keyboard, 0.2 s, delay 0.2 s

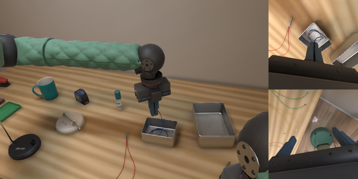R 136 409 153, 0 100 0, 27 0 -96, 110. L 16 508 591, 0 100 0, 97 0 26, 2. Camera 626, -6 56 82, 99 11 0

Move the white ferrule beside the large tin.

L> d17 r9 w21 q7 x2
